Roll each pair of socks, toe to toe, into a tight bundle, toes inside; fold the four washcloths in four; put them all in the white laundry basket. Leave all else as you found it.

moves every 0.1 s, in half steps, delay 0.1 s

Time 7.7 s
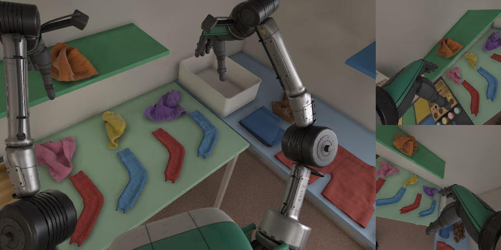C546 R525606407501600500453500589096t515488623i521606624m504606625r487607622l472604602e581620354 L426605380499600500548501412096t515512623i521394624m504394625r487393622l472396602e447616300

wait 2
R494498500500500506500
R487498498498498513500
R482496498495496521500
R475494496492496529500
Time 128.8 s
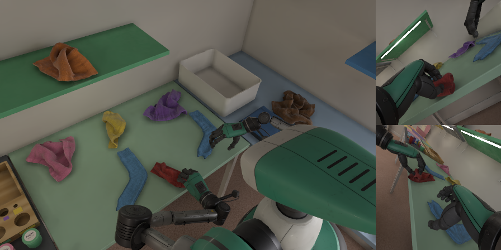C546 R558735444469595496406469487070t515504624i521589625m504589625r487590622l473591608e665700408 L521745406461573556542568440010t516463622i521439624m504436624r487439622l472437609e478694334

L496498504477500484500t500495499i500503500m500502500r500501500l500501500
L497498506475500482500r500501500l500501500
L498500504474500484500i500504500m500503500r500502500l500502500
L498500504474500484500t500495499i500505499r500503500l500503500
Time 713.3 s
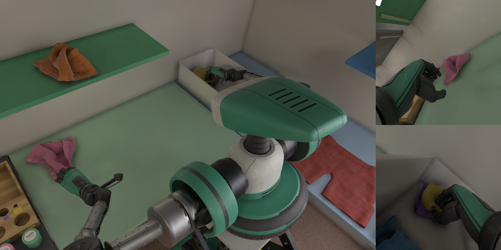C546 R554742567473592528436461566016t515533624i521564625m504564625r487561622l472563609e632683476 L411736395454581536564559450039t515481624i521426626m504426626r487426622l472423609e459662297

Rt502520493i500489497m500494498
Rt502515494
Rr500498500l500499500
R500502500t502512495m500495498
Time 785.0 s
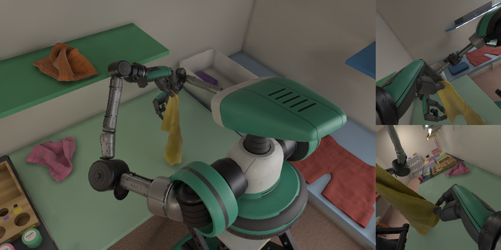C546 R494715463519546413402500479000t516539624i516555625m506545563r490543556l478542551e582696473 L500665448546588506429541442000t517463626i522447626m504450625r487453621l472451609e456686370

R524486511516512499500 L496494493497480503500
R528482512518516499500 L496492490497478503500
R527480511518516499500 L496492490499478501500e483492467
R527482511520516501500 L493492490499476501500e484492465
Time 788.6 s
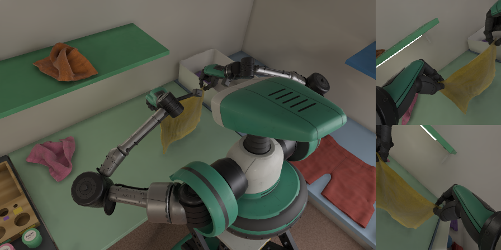C546 R533682479478596517424473559000t516540623i517555625m506545563r490543556l478542551e643669472 L492681445502595532546527415000t516463626i522447626m504450625r487453621l472451609e449681353

hold
hold
hold
R501500499
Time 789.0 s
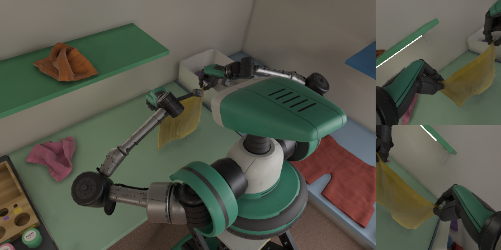C546 R533681479478596516424473559000t516540623i517555625m506545563r490543556l478542551e642669472 L492681444502595532546527415000t516463626i522447626m504450625r487453621l472451609e449680353

hold
hold
hold
hold
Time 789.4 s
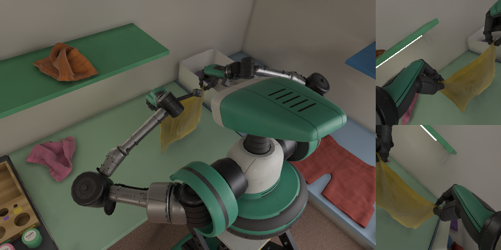C546 R533681479478596516424473559000t516540623i517555625m506545563r490543556l478542551e643669472 L492681444502595532546527415000t516463626i522447626m504450625r487453621l472451609e449680353

hold
hold
hold
hold
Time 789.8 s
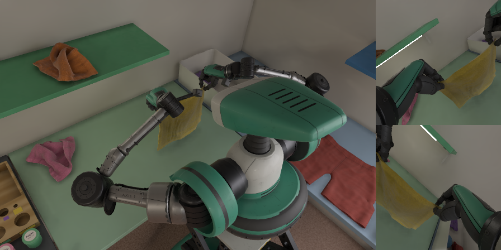C546 R533681479478596516424473559000t516540623i517555625m506545563r490543556l478542551e643669472 L492681444502595532546527415000t516463626i522447626m504450625r487453621l472451609e449680353

hold
hold
hold
hold
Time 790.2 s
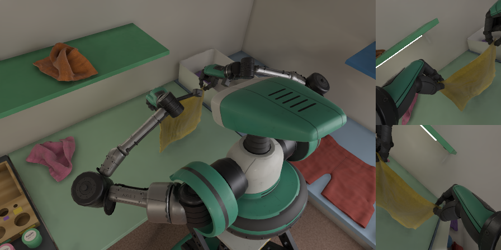C546 R533681479478596516424473559000t516540623i517555625m506545563r490543556l478542551e643669472 L492681444502595532546527415000t516463626i522447626m504450625r487453621l472451609e449680353

hold
hold
hold
hold
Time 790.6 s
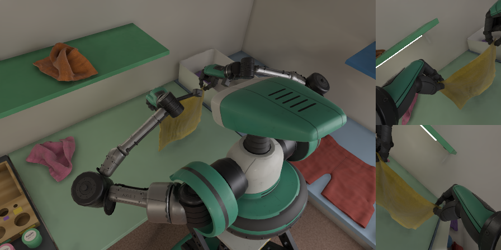C546 R533681479478596516424473559000t516540623i517555625m506545563r490543556l478542551e643669472 L492681444502595532546527415000t516463626i522447626m504450625r487453621l472451609e449680353

hold
hold
hold
hold
hold
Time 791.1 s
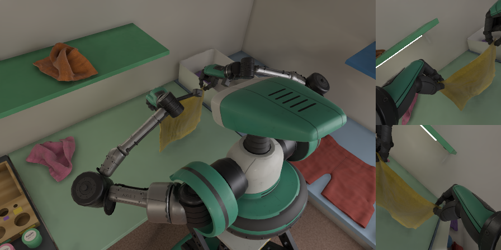C546 R533681479478596516424473559000t516540623i517555625m506545563r490543556l478542551e643669472 L492681444502595532546527415000t516463626i522447626m504450625r487453621l472451609e449680353

hold
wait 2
R501502501501500501500 L497502500503500500500
R503504506 L494504500
R503504506501500501500 L494506497504500502500
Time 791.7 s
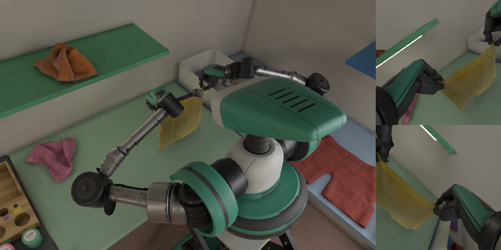C546 R533682479478596517424472559000t516540623i517555625m506545563r490543556l478542551e643669472 L492682445502595532546528415000t516463626i522447626m504450625r487453621l472451609e449681352

R503504506503500503500 L494504497
R503504506503500503500 L496504498503500503500
R504504504503502503500 L494504500
L496504498503500500500
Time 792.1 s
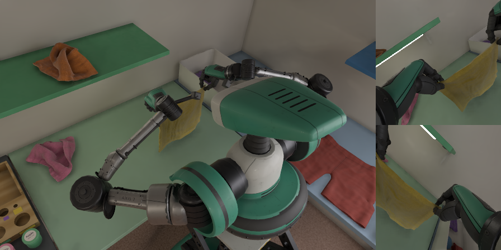C546 R534683481476595518424470558000t516540623i517555625m506545563r490543556l478542551e645668470 L491683444501594534545530416000t516463626i522447626m504450625r487453621l472451609e449682350

hold
R500500500
hold
hold
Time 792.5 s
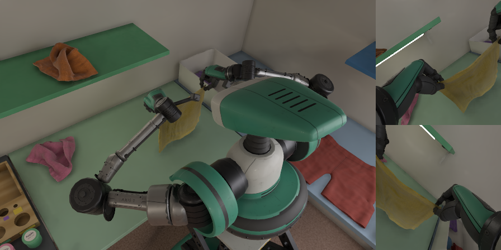C546 R534683481475595519425469558000t516540623i517555625m506545563r490543556l478542551e646668470 L490683444501593536545531416000t516463626i522447626m504450625r487453621l472451609e448682349

hold
hold
hold
hold
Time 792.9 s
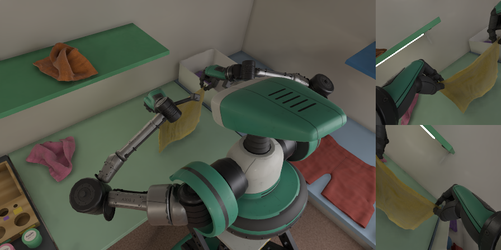C546 R534683481475595519425469558000t516540623i517555625m506545563r490543556l478542551e646668470 L490683444501593536545531416000t516463626i522447626m504450625r487453621l472451609e448682349

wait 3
R499500501 L499500501
R494508508497500497500 L494508508496500498500e499494501
R488516517495498494500 L488516514492500497500
R485518522495498491500 L484518518490500495500
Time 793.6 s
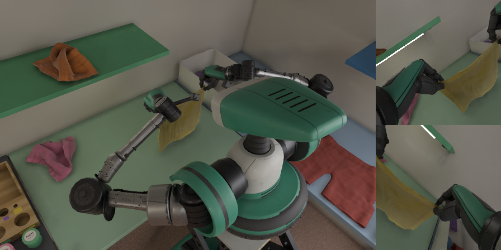C546 R534684482476595518425470559000t516540623i517555625m506545563r490543556l478542551e645669470 L490684445501594535545530416000t516463626i522447626m504450625r487453621l472451609e448682349

R484518523496500493500 L481518521492500497500
R482516522496500496500 L479518522494500497500
R481516523497500497500 L481516523497500497500
R479514528 L479514525499500499500
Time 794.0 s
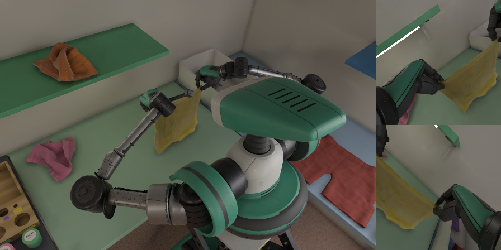C546 R530688486481597514423476559000t516540623i517555625m506545563r490543556l478542551e640672474 L486688449504596529546524414000t516463626i522448626m504450625r487453621l472451609e449682351

R478514529499500499500 L476514527497500500500
R476516527497500497500 L476516527497500500500
R478518526 L478518526499500499500
R479520528e484504507 L478520526499500499500
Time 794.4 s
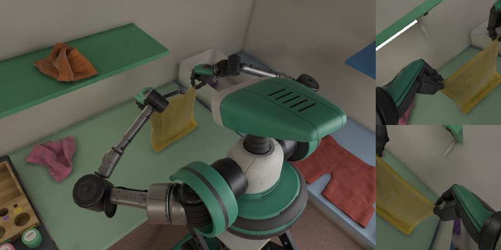C546 R525692492483598513422479559000t516540623i517555625m506545563r490543556l478542551e635674476 L481691454505596527546521414000t516463626i522448626m504450625r487453621l472451609e449684352

R479522525 L479522525
R479524525 L479524525
R479528525 L479528525
R479526525500500500500 L479528525
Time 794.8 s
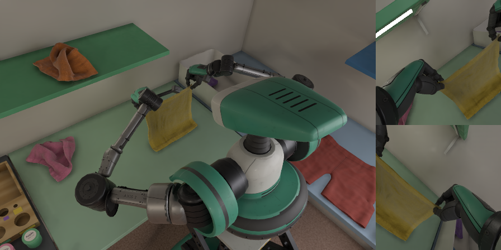C546 R521697498483598513422479560000t516540623i517555625m506545563r490543556l478542551e631676478 L476696460506596526546520414000t516463626i522448626m504450625r487453621l472451609e450686354

R479526525 L479528525
R481526523 L481526523
R481528523 L482526525
R482528522501500501500 L482528522
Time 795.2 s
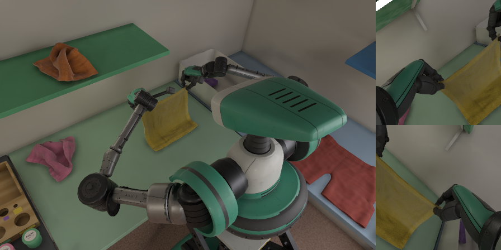C546 R516703503484598512422480560000t516540623i517555625m506545563r490543556l478542551e627679479 L471702465506596526546520414000t516463626i522448626m504450625r487453621l472451609e451688356

R482528522 L482528522503500500500
R482528522503500503500 L482528522504500502500
R484530521 L482530519
R482530519 L482530519e501504504
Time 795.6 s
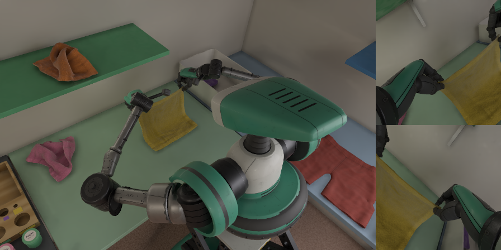C546 R512709508483598513422478559000t516540623i517555625m506545563r490543556l478542551e623682479 L467709470505596527546521414000t516463626i522448626m504450625r487453621l472451609e453690357

R484528521503502503500 L484530521503500500500
R482528522 L482528522504498502500
R484526518 L485526519
R491516511501500501500 L491516511501500501500
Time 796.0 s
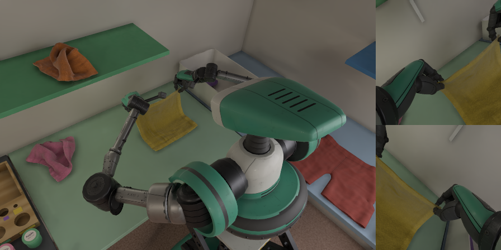C546 R508715513482597514423477560000t516540623i517555625m506545563r490543556l478542551e620685479 L463715475504596528546523414000t516463626i522448626m504450625r487453621l472451609e453692358

L497506503
hold
hold
R500500500
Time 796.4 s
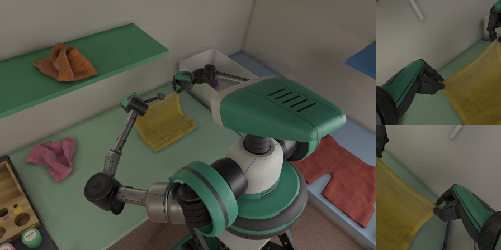C546 R507718514481597515423476559000t516540623i517555625m506545563r490543556l478542551e619686479 L462718476504596529546524414000t516463626i522448626m504450625r487453621l472451609e454693359

hold
hold
hold
hold
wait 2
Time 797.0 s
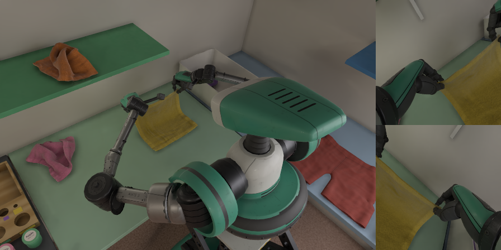C546 R507718514481597515423476559000t516540623i517555625m506545563r490543556l478542551e619686479 L462718476504596529546524414000t516463626i522448626m504450625r487453621l472451609e454693359

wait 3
R510502490507500507500 L510502488510500505500
R521504478512500516500 L519504477517498509500
R526508473514500517500 L525506471521498511500
R525508474514500517500 L525506471521498511500
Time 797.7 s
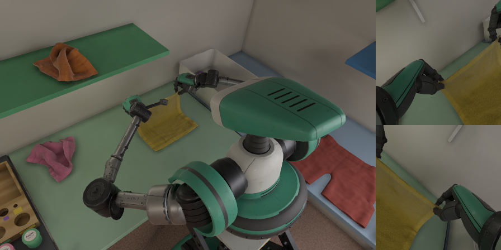C546 R509718512474594520425467558000t516540623i517555625m506545563r490543556l478542551e624687478 L465718474499593536545533417000t516463626i522447626m504450625r487453621l472451609e454695355

R522512477512500516500 L524512473518500511500
R519514477509498513500 L522514477514500509500
R521516478508498512500 L521516478511498506500
R521516478508500512500e530496485 L519516477511498506500
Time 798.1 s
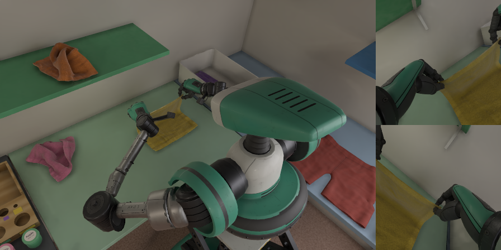C546 R514721507464589528429454554000t516540623i517555625m506545563r490543556l478542551e633688474 L470720468493588548543546422000t516463626i522447626m504450625r487453621l472451609e455700347

R521516478508500512500 L521518475512498508500
R521518478510500510500 L521518475512498508500
R519520479510500510500 L519520477511498506500
R519520479508500512500 L518520478511500506500
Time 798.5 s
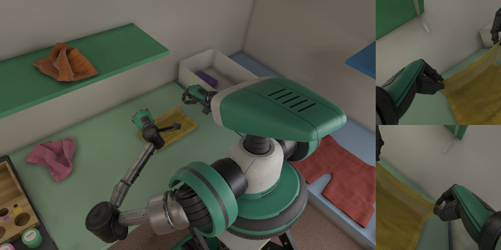C546 R518724502457584534433445550000t516540623i517555625m506545563r490543556l478542551e640687471 L474724464487583555541555427000t516463626i522447626m504449625r487453621l472451609e457705341

R519522479507500510500 L519522479511500506500e512516475
R518524481507500507500 L519524479510498505500e512514478
R518524481505500506500 L519526479508498506500
R518526481504500507500 L519528479507498504500
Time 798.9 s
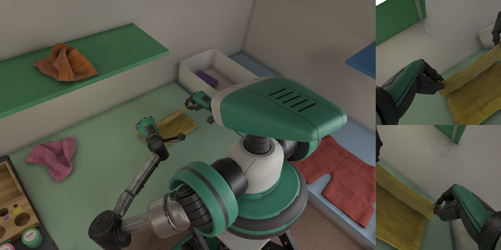C546 R522729498451579538437438547000t516540623i517555625m506545563r490543556l478542551e644688467 L478729459483578561539562432000t516463626i522447626m504449625r487453621l472451609e460709336

R518528484505500509500 L519528479507498504500
R518528484507500507500 L516528479508498506500
R516528482507500507500 L515528481508500506500
R516528482505500506500 L516528482507500504500
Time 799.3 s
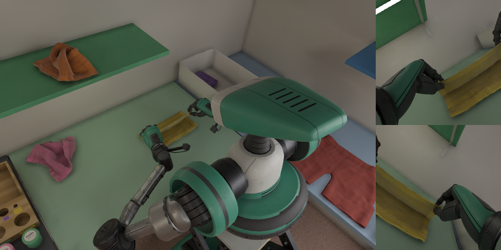C546 R525735494447574540441433544000t516540623i517555625m506545563r490543556l478542551e647690464 L482735455480573565537567436000t516463626i522447626m504449625r487453621l472451609e464714331

R513530485504498504500 L515528484506498503500
R513530488 L513528485
R512530489501500501500 L513530488
R510528488 L512530489501500501500
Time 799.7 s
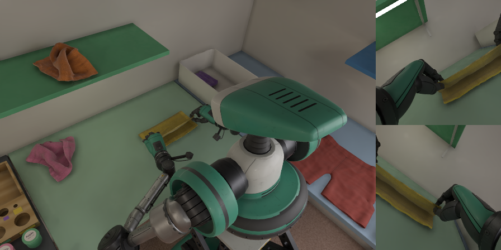C546 R528741491444572542442430542000t516540623i517555625m506545563r490543556l478542551e649692462 L485741452478571567536570438000t516463626i522447626m504449625r487453621l472451609e467717328

R509530489 L510530488e507508493
R509528489500500503500 L509528489e506506495
R506518495 L504518493e504504499
R501504499500500500500 Le503502500
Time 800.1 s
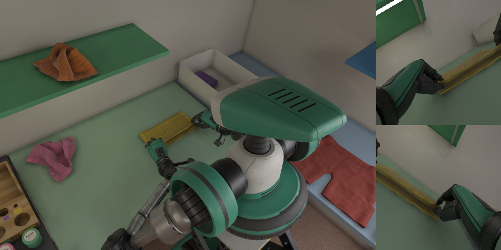C546 R530747489443571542443429542000t516540623i517555625m506545563r490543556l478542551e649695461 L487747450477570567535570438000t516463626i522447626m504449625r487453621l472451609e469719326

hold
hold
Rt501513495i501486494 L500498500
R501496501t501511496i501488495 L500496500t501481493i498510496m500504498r500499500l500498501
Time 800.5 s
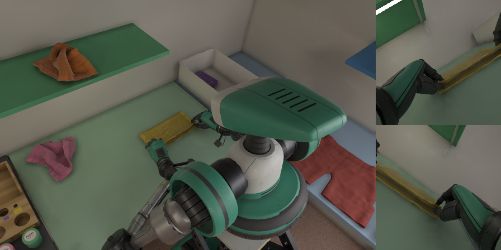C546 R530747489443571542443430542000t516540623i517555625m506545563r490543556l478542551e649695461 L487747450477570567535570438000t516463626i522447626m504449625r487453621l472451609e469719326

Rt501508498i501491497m500500502r500499502l500499501 Lt500493497i499501499m500497500r500492501l500493501
R500496500t500499500i500499499m500499504r500500504l500499503 L500496500t499496498i499501499m500498500r500494500l499495500
R499496499t500494501i499504501m500499509r500498507l501497506 L500496500t499503499i500493500m501493500r500490500l500492500
R500496500t500494501m500499506l501498507 L500494500t499499499i500499499m500497500r500497500l500496500
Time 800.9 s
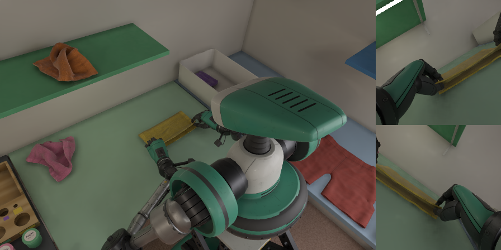C546 R530747489443571542443430542000t515539624i516557625m506544565r490542559l478541553e649695461 L487747450477570567535570438002t516463625i521445626m504446625r487447621l472446609e469719326

R500496500t500491501i499506501r500499503 Lt499505499i500493498m500492500r500493500l501493500
R501496499t500496500i500503500m500500502r500500502 L501496499t500502500i500499499m500498500r500498500l501497500
R503494497t500495500i499505500m500500502r500500502 L502496496t500507500i500493500m500494500r500493500l500493500
R504494496t500499500i500501500m500500502 L503496494t500503500i500498501m500498500r500496500l500496500
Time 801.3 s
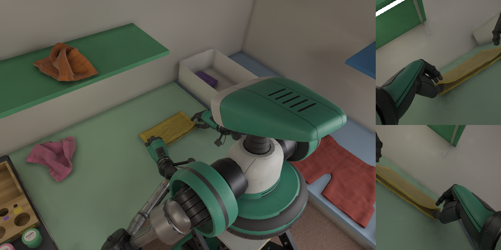C546 R531746489443571542443429542006t515531624i516561626m506544571r490541564l479539559e649694461 L487746449477570567535570438011t515466624i521440625m504440625r487441621l473439609e469719326

R506496495t500495500i499505500m500500502 L504494493t500507500i500493500m500493500r500492500l500492500
R510496493t500499500i500502500r500499501 L505494490t500502500i500498500m500498500r500498500l500497500
R513496491t500495500i500505500 L506494486t500506500i500494500m500494500r500495500l500494500
R516494488t500499500i500502500m500500501 L511494482t500502500i500498500m500498500r500498500l500498500
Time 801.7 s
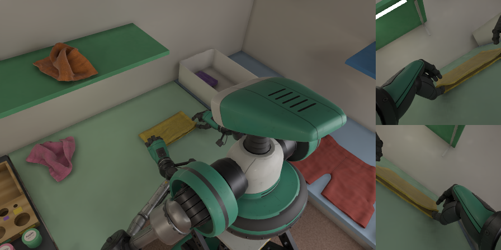C546 R532745488443571542443429542011t515528624i515565626m507544574r490540565l479539559e650692461 L488745448477570567535570438021t515471624i521435625m504435625r487434621l472432609e469718325

R518494484t501495500i500505500 L512494478500498500500t500505500i500496500m500495500r500495500l500495500
R519494485 L512494478
R512496489t500497500 L508496488
Li500499500
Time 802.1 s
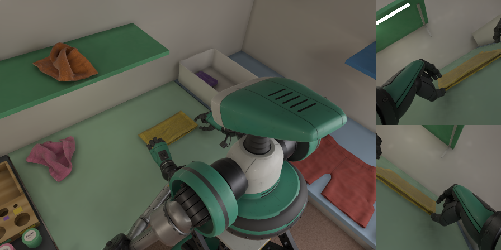C546 R536744485443571542443429542018t515524624i515570626m507544574r490540566l479539559e652689460 L490743443477570567536570439031t515476624i521431625m504430625r487429621l472427609e469718322

hold
hold
hold
R496490501493500490500t500499500i500501500 L492492494492498497500
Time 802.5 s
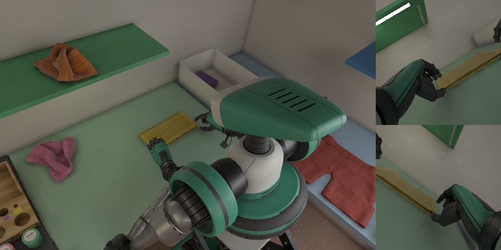C546 R536744485443571542443430542018t515523624i515570626m507544574r490540566l479539559e653688460 L490744443477570567536570439032t514476624i521430625m504429625r487429621l472427609e469718321

R491482503485500478500t500498500i500502500 L483484491483494494500i500499500e481480504
R490478501481498474500 L479482489479494492500e479478506
R490478498480498475500t500498500 L481482488479494492500t500501500e480480508
R490478498480498475500i500501500 L481482488479492492500
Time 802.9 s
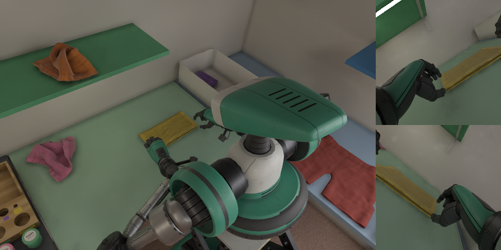C546 R535741485455582534433443548021t515522624i515572626m507544574r490540566l479539559e652684462 L487741441478579558541561433032t514477624i521429625m504429625r487429621l472427609e467714322

R490478501481500474500t500498500i500502500 L479480489479492492500m500499500r500499500l500499500
R489480500481500474500 L478482488479494492500
R485484498482496475500t500498500 L474484486479494492500
R480488496488486481500t500498500i499502500 L467488482487492495500
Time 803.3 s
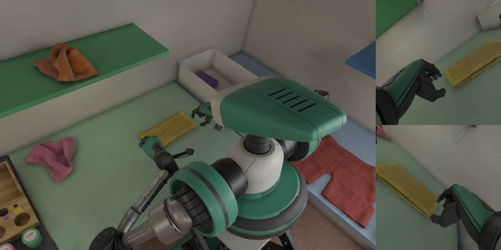C546 R533737485471593522425463555024t515520624i515574626m507544574r490540566l479539559e650683465 L482738438480588544549548427033t514477624i521429625m504429625r487428622l472426609e463711323

R476492498492476488500 L460490477494492500500
R472494496496470493500t500498500i500502500 L453492473497492503500
R470494498497470494500 L451494471499492501500
R468494497497470491500t500498500i500502500 L449496471500492503500
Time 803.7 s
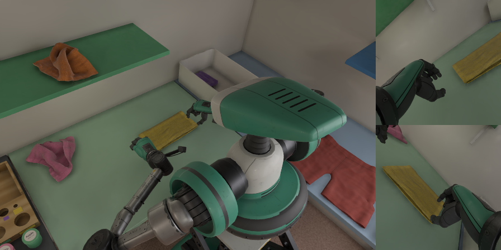C546 R527735484476596513413473542027t515518624i515576626m507544574r490540566l479539559e645685468 L473736433478590538553544428033t514477624i521429625m504428625r487428622l472426609e460705320

R469494499497470491500 L449496471500492503500e488458467
R469496499497470494500t501498500i500502500 L450496473497492503500
R469494499497470494500e465502519 L450494473497492503500
R468494497499470493500t500498500i500502500 L449494471499492501500
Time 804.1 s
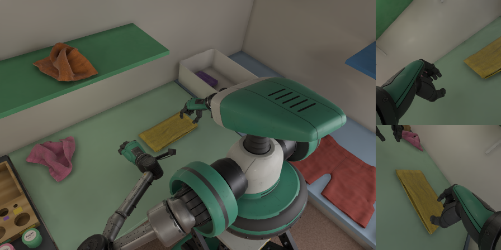C546 R521735483480598506405479522029t515516624i515578626m507544574r490540566l479539559e639687471 L462735426475590536557544430033t514477624i521429625m504428625r487428622l472426609e458697312

R468494497499470493500t500498500 L449496471499492501500
R469498496496470493500t500498500i500502500 L449496471497494503500
R470498498496470493500 L451496471498494504500
R475502496500470494500 L453498470501494504500
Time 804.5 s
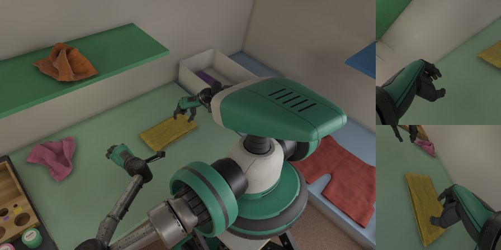C546 R514734482485599500401485501032t515514624i515580626m507544574r490540566l479539559e630688475 L451734420471590533559544433033t514477624i521429625m504428625r487428622l472426609e457688306

R477504496503470494500t500499500 L453502470504494504500
R479506495503468494500 L453502470504494504500
R479508495502468496500 L454502472504494504500
R479510495502468496500 L456502470504494504500
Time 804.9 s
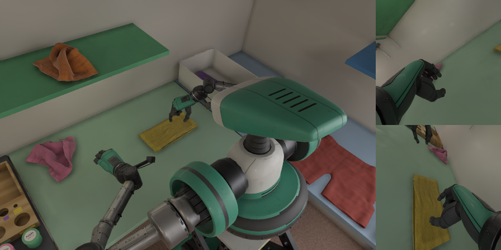C546 R509735481489599499403489478033t515513624i515580626m507544574r490540566l479539559e621691477 L441734413467588534561547436033t514477624i521429625m504428625r487428622l472426609e458680301

R480508496503470494500 L456504470504496504500
R480510496503470494500 L454504469504496504500
R480510496503470494500 L454502469504494504500
R479510495503468494500 L456502470504494504500
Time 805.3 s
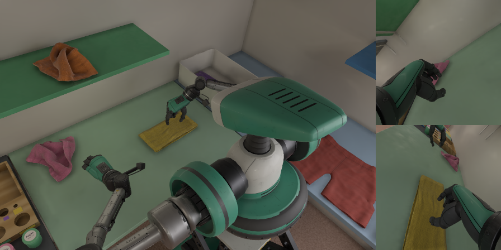C546 R505738480494600498410494456033t515513624i515580626m507544574r490540566l479539559e611693478 L432735407463586536561551440033t514477624i521429625m504428625r487428622l472426609e459673297

R479510495503468494500t500499500i500501500 L456504470506496503500
R482512495503470494500 L454506472507496504500
R486516497503472494500e455496501 L456506473505494506500
R490522498502482496500e469498499 L457508474505494509500
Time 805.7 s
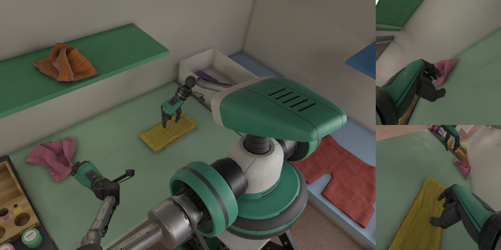C546 R501740479498600499423498437034t515513624i515581626m507544574r490540566l479539559e600694478 L422736401459583538561556444033t514477624i521429625m504428625r487428622l472426609e460667295

R493526498 L458510479508496509500
R497532500 L460512480510496510500
R500532500 L464514482510496510500
R500520500 L478508491505496506500
